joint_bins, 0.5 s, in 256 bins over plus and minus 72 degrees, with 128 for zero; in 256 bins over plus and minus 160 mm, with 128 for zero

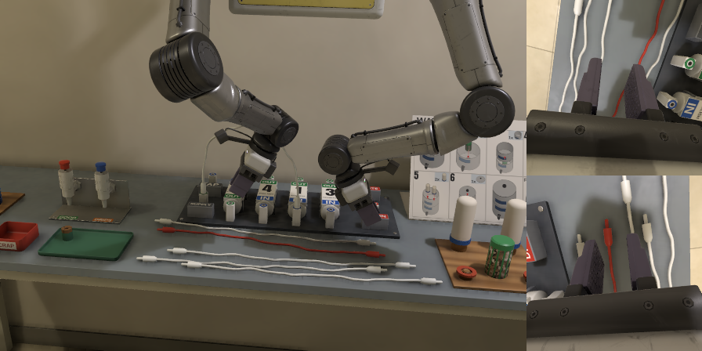R joints -22 27 -70 103 -20 -102 -14, -14 -178 114, 0 -53 -85, -100 0 0, 28. L joints -56 -4 -29 112 -53 -82 -48, -24 136 170, -5 49 -87, 99 11 0, 28. Torso joints 634. Base. Camera -1172 -33 678, 92 9 -38, 11 -99 2

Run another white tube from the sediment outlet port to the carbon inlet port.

130 117 128 97 120 116 132 77 142 132 138 90 110 127 146 77 128 128 128 128
